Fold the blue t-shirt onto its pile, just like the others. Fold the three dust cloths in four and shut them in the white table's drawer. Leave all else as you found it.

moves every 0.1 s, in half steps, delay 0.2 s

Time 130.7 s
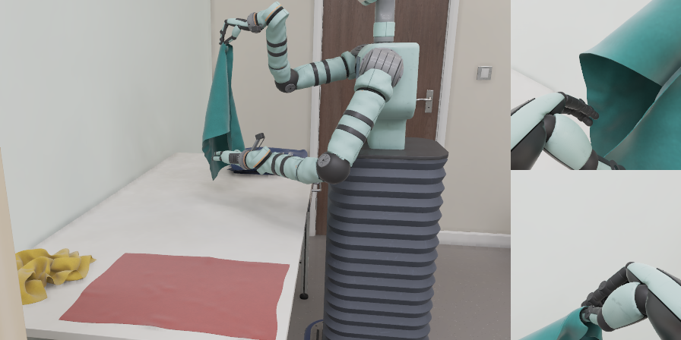C515 R472496666444579525428438532000t512531604i518539605m503539605e530529696 L475592657484517597599500516066t513500605i518422606m503422605e553578563

L499500520500502500500e493502517
R504496502 L501498514e497502512
L503498508e499500508
Le498500504
hold
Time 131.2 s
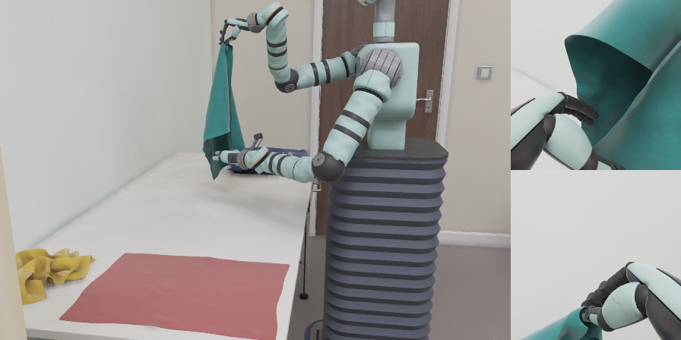C515 R472496666444579525428438532000t512531604i518539605m503539605e530530696 L474593663485517597599500515066t513500605i518422606m503422605e551579568

hold
hold
hold
hold
hold
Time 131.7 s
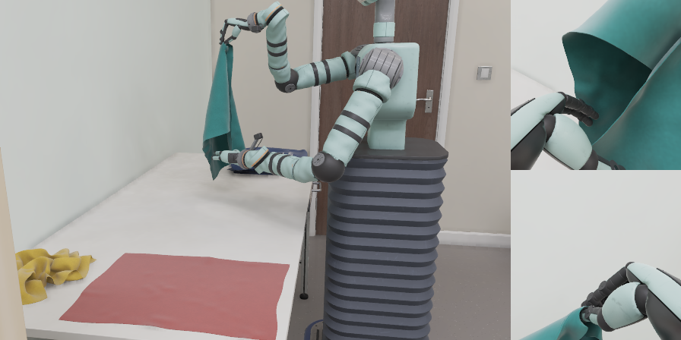C515 R472496666444579525428438532000t512531604i518539605m503539605e530529696 L474593663485517597599500515066t513500605i518422606m503422605e551579569

Lt500499500m500502500
Lt500496500i500504500m500505500
hold
Lt500496500i500504500m500505500
Lt500496500i500504500m500505500
Lt500496500i500504500m500505500
Lt500496500i500504500m500505500
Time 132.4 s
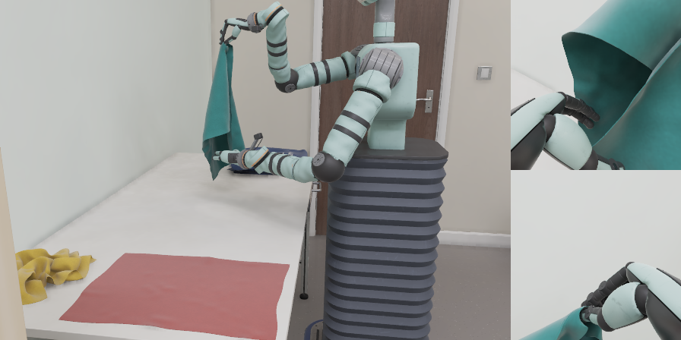C515 R472496666444579525428438532000t512531604i518539605m503539605e530529696 L474593663485517597599500515057t513496605i517426606m503428605e551579568

Lt500496500i500504500m500505500
Lt500496500i500504500m500505500
Lt500496500i500504500m500505500
Lt500496500i500505500m500505500
Lt500496500i500505500m500505500
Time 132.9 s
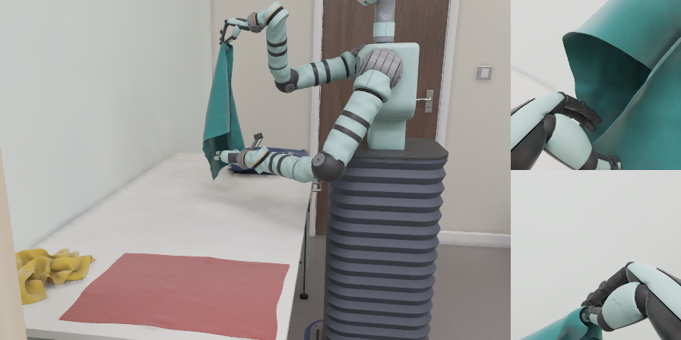C515 R472496666444579525428438532000t512531604i518539605m503539605e530529696 L474593663485517597599500515044t513490605i517432606m503436605e551579568

Lt500496500i500506500m500505500
Lt500496500i500506500m500505500
Lt500495500i500506500m500505500
Lt500495500i500506500m500505500
Lt500495500i500506500m500505500
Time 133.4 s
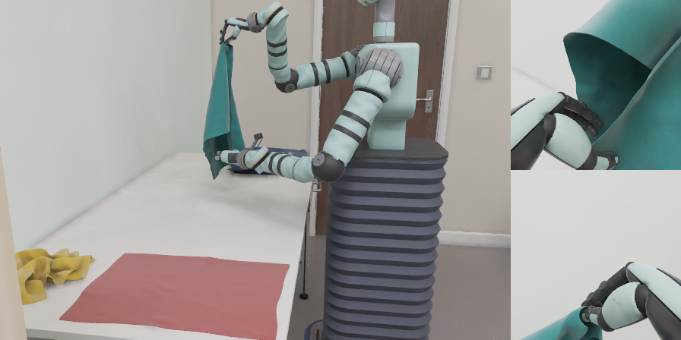C515 R472496666444579525428438532000t512531604i518539605m503539605e530529696 L474593663485517597599500515030t513484605i517440606m503443605e551579568

Lt500495500i500506500m500505500
Lt499495500i500506500m500505500
Lt499494500i500506500m500506500
Lt500494500i500507500m500506500
Lt500494500i500507500m500506500
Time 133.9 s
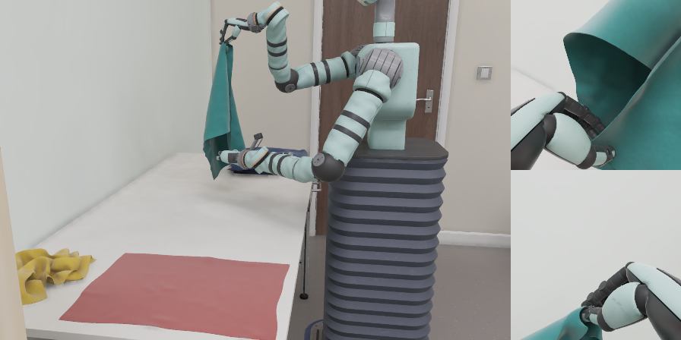C515 R472496666444579525428438532000t512531604i518539605m503539605e530529696 L474593663485517597599500515015t513477605i517449606m503451606e551579568

Lt500494500i500507499m500506500
Lt500494500i500507498m500506500
Lt500494499i500506498m500505499
Lt500493500
Lt500493500
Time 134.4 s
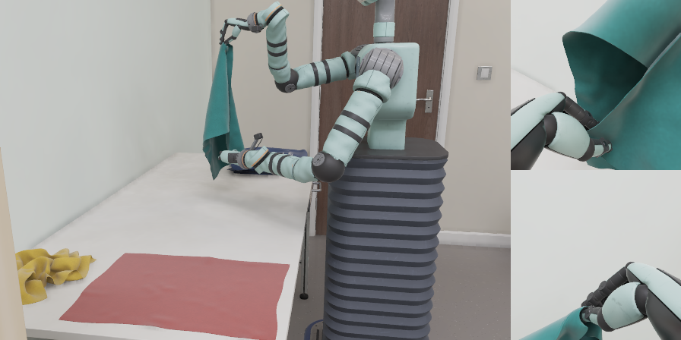C515 R472496666444579525428438532000t512531604i518539605m503539605e530529696 L474593663485517597599500515000t513469605i518458605m503460606e551579568

Lt500492498m500503499
Lt503475489i498516493m501508496
Lt505463477i496525486m502513492
Lt507458471i496528481m502514490
Lt507460472i496527482
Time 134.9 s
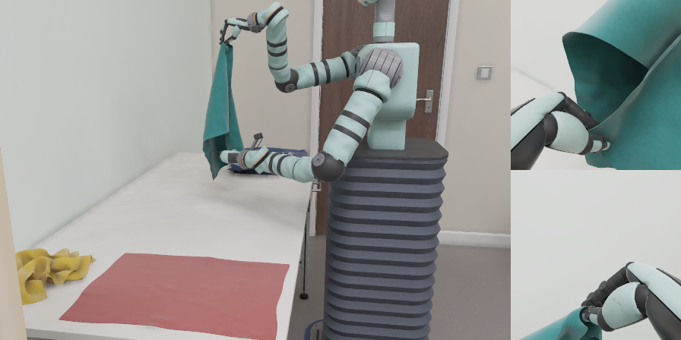C515 R472496666444579525428438532000t512531604i518539605m503539605e530529696 L474593663485517597599500515000t512466605i518459605m503463605e551579568

hold
Lm502512492
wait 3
R504498504 L502496498498500500500
R504498506 L500494496496500502500
R507498510 L499492490494500502500
R509498513500502498500 L499492484492500503500
R509500517 L497490478488502503500
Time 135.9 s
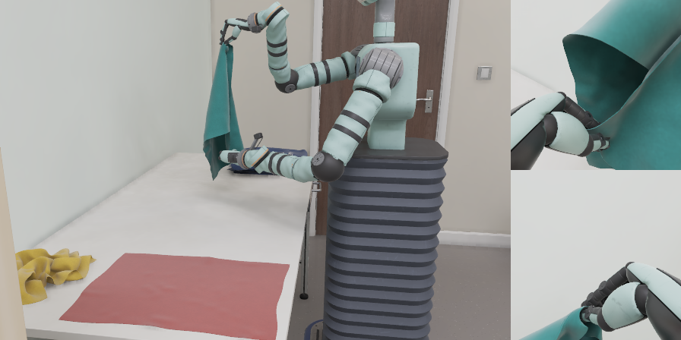C515 R472496666444579525428438532000t512531604i518539605m503539605e530530696 L474592663485519597599501515000t512465605i518460605m503464604e550578568

R509500521498502498500 L496486474484502505500
R512502527498502498500 L494484468480502505500
R514504531498504496500 L493482462478504507500
R513504537 L495480456476504508500
R513508539498504496500e503514520 L495474452472504508500e462428446
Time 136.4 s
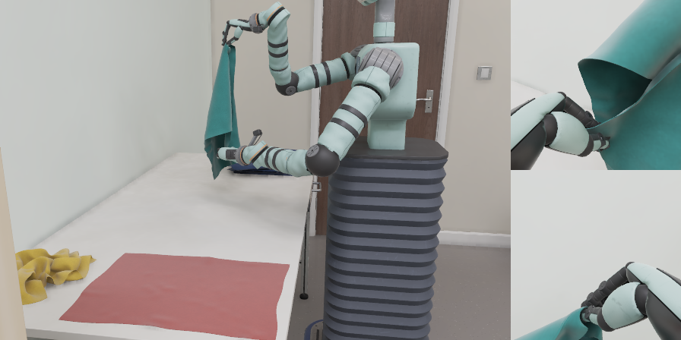C515 R474497671445580525428440534000t512531604i518539605m503539605e531533697 L473590656485530594599506514000t512465605i518460605m503464604e544571558

R515510541498504496500 L495470450470504508500t507461473e462418448
R513512543498504496500 L495468448470504508500e469416452
R513516543498506496500 L497466450471504510500e473416458
R513520541498504496500 L497464454471504510500t507462474
R511522541498504494500 L495460454470504508500
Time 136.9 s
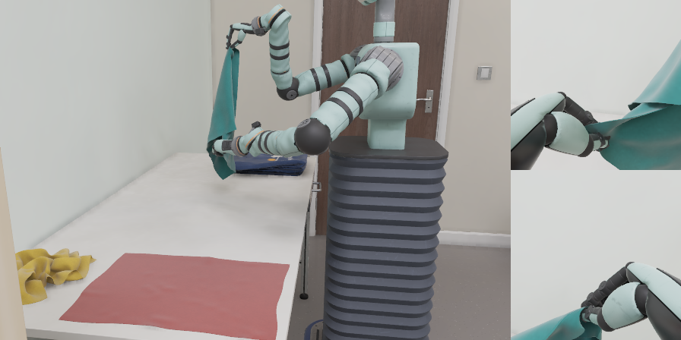C515 R477500682449582525427443538000t512532604i518539605m503539605e532538701 L471585641485553584598516508000t512464604i518460605m503463604e536552544

R511524539498504494500 L495456454470504508500
R510528533500504496500 L497454458470504508500
R512530531498506496500 L499452460470504508500
R512532531498506496500 L500450464468504508500
R510534527498504496500 L498448466468504508500
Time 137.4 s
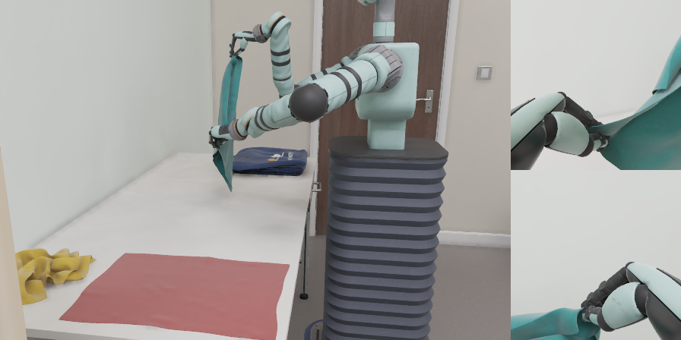C515 R479508692454585525426447541000t512532604i518539605m503539605e535545706 L469575628481572567597526499000t512464604i518459605m503464604e532529535

R508536526498504496500 L498446470470504508500
R508538524498504496500e516524525 L502446472470504508500
R507540520498504494500e518524525 L500442476471504510500
R507542518498504494500 L501442478468504508500
R507540514498504496500 L503442482470504508500
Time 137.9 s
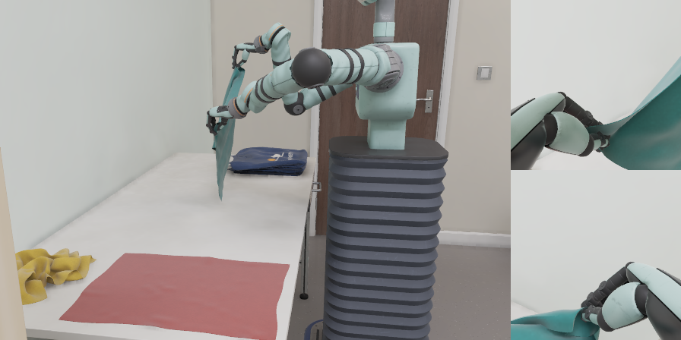C515 R481518699458587525426451545000t512532604i518540605m503539605e540553711 L468562617477587544594532487000t513464604i518459605m504465604e533510532

R507540510498504496500 L503444484472502508500i495528482e505450508
R506536506498502496500 L503450488474502506500
R506534504498502496500 L502452494476502506500
R504530504498502496500 L502460496480502505500
R504524504498502498500 L504464496482502505500
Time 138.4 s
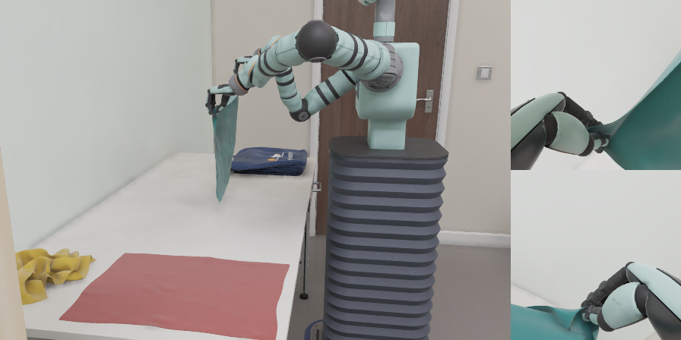C515 R483530702462589524425455549000t512532604i518540605m503539605e545560715 L468547611470593521591534476000t513463604i519459605m504467603e536495532

R504518502498502498500 L504470496486502505500
R504512502 L504478498490502503500
R504508502 L502484500492500503500
R502504502 L502488500m501508494
R502500504 L502492502498500500500
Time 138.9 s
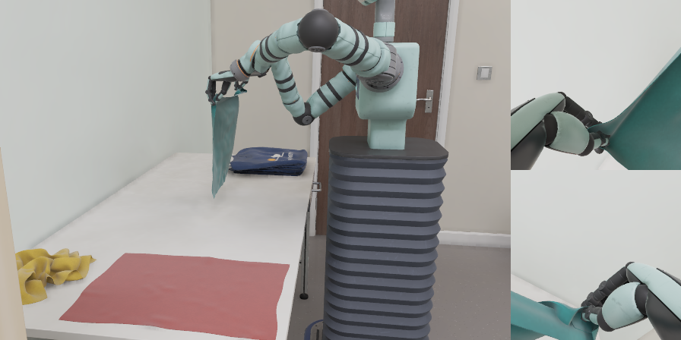C515 R483537702465591524425458551000t512532604i518540605m503539605e548564716 L468539609467594507589534469000t514463604i519458605m504467602e536490533

hold
hold
hold
hold
hold
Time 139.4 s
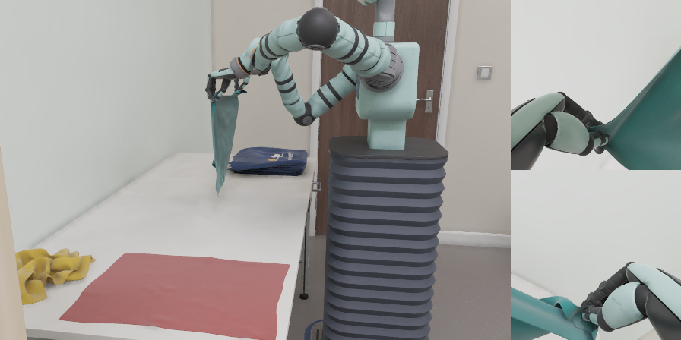C515 R483538702465591524425458551000t512532604i518540605m503539605e549564716 L468538609467594505589533468000t514462604i519458606m504468602e536489533

hold
hold
hold
hold
hold
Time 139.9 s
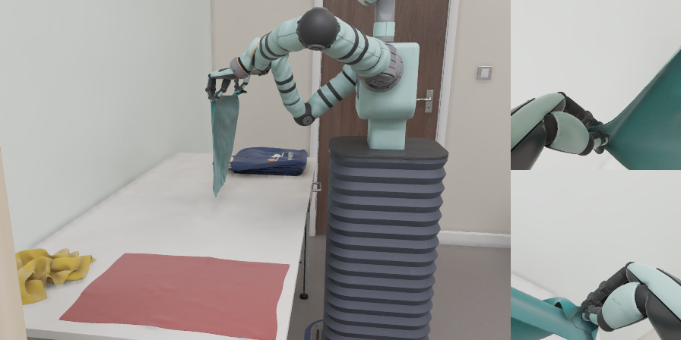C515 R483538702465591524425458551000t512532604i518540605m503539605e549564716 L468538609467594505589533468000t514462604i519458606m504468602e536489533

hold
hold
hold
hold
hold
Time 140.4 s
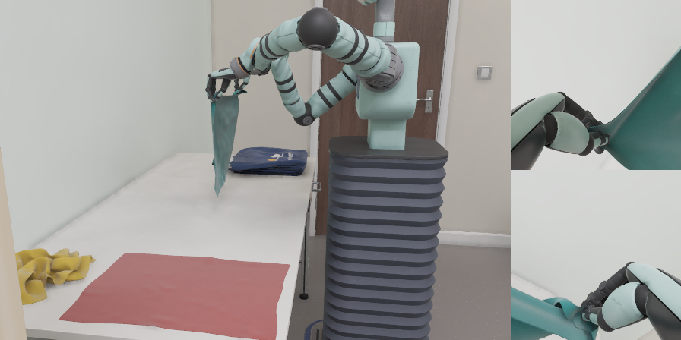C515 R483538702465591524425458551000t512532604i518540605m503539605e549564716 L468538609467594505589533468000t514462604i519458606m504468602e536489533

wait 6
R502498504500502500500
R502498506498504502500 L502498502
R503498508496508502500 L502500506
R503498510494510504500e500500504 L501500510
R501500512492514507500 L501500512
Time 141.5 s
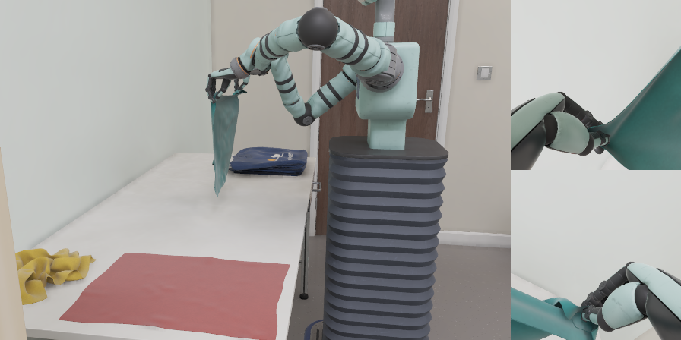C515 R483538702465591523426458552000t512532604i518540605m503539605e549564716 L468538609467594505589533468000t514462604i519458606m504468602e536490533

R501500516490516507500 L501500514
R501502520489520509500 L499500518
R501502522487524511500 L499500520
R499502522487526511500 L499502522
R500502524485528513500 L499502522
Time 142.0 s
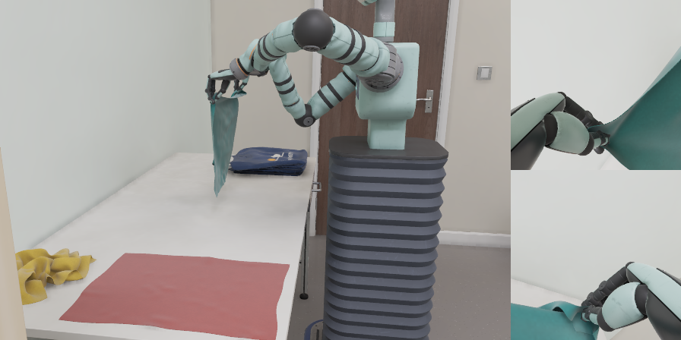C515 R483539705463590521437459566000t512532604i518540605m503539605e550565715 L467539612467594505589533468000t514462604i519458606m504468602e533490536

R500504524485530513500 L500502524
R500504524485530513500 L500502524
R500504524483528513500 L499502522
R500502524483528513500e497498490 L497502522
R500502524485530513500 L498502524
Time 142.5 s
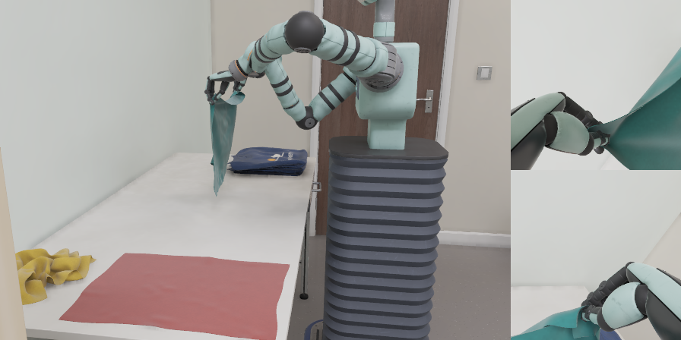C515 R481541712458589518462464585000t512532604i518540605m503539605e550567710 L466541618467594505589533468000t514462604i519458606m504468602e529491540

R500504524485530511500 L498502524
R497504522485530511500 L497502520
R497502520485530511500 L497502520e487498519
R497502520487530509500e489488485 L497502520
R499502520487530509500e487486493 L499500520
